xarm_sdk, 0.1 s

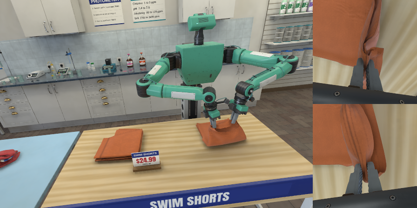R 570 -86 170, -1 20 -98, 100 5 0, 11. L 556 41 172, 0 -21 -98, 100 6 -1, 7. Base. Camera 1348 -479 741, -90 8 -44, 12 99 -8
right.set_servo_cartesian([569.9, -86.2, 169.8, 179.9, -11.3, 92.9])
right.set_gripper_position(83)
left.set_servo_cartesian([556.0, 41.3, 171.5, -179.5, 12.0, 93.4])
left.set_gripper_position(51)
base.move(0.0, 0.0, 0.0)

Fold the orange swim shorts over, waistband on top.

right.set_servo_cartesian([564.7, -86.0, 173.8, 180.0, -11.3, 92.9])
right.set_gripper_position(41)
left.set_servo_cartesian([550.2, 40.3, 175.5, -179.3, 12.0, 93.4])
left.set_gripper_position(38)
base.move(-0.1, 0.2, 0.0)
